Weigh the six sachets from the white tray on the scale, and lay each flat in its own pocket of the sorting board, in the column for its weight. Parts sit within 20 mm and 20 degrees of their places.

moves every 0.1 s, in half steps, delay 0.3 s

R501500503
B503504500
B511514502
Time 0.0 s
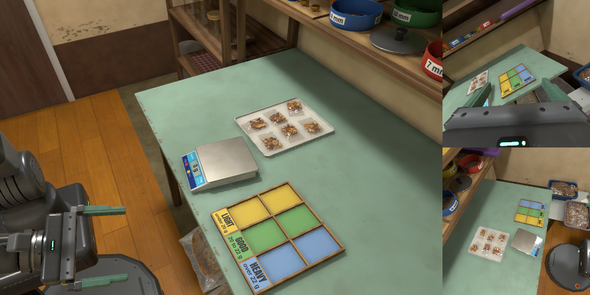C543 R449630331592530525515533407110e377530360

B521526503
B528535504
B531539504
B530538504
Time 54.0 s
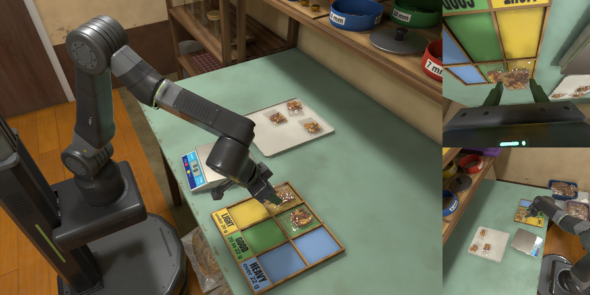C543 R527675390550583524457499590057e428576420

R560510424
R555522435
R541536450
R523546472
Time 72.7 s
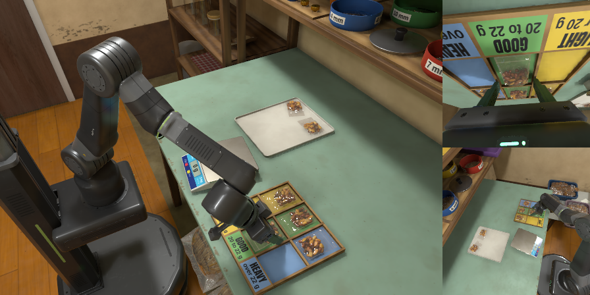C543 R523687373550583524457500590072e435583407

R561474576500522500500
R563488580500532500500
R558496577500536500500
R551498572501536498500
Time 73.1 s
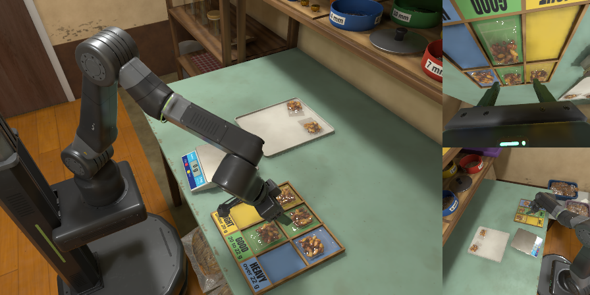C543 R531677382552583520463500593072e434580414

R546500566499536497500
R542500562498536499500
R536500558500534500500
R533500556501532498500
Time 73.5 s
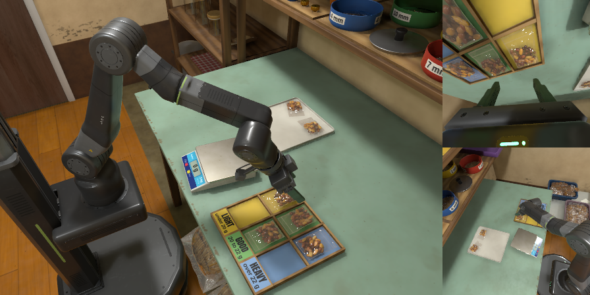C543 R544677399555583506490500599072e437580425

R530498557499532497500
R528500558499534497500
R527500559501536498500
R528498560501538498500
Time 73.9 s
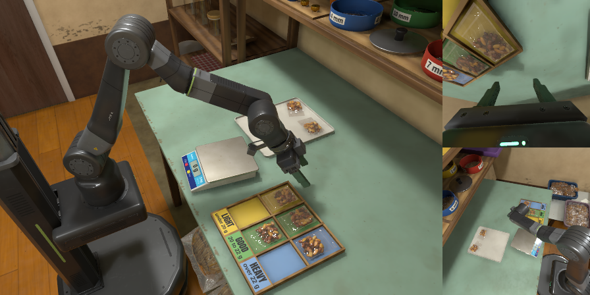C543 R552677412555583491515500599072e441582434

R526500564501538498500
R525500565501536498500
R522500566500536500500
R521500568500538500500
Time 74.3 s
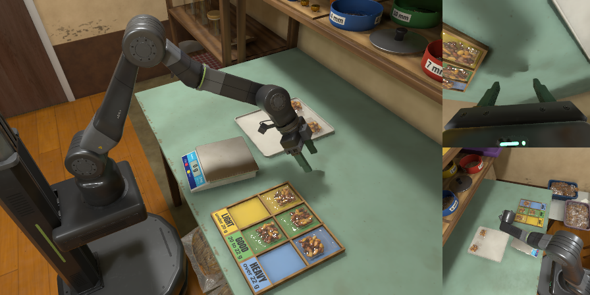C543 R559678425551583476542500591072e447586443

R519502571499538497500
R520502574499536497500
R519500578500536500500
R518502584500536500500
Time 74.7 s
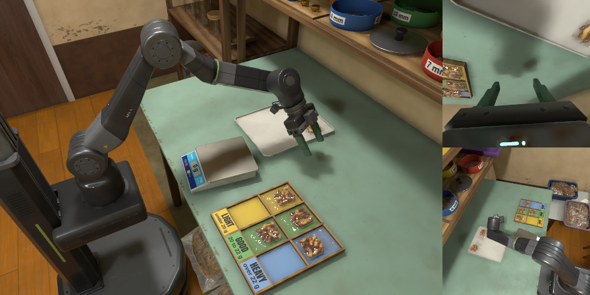C543 R564678440542583463566500575072e454593453

R516502591500536500500
R517502593500534500500
R515504585500528500500
R512508574500520500500
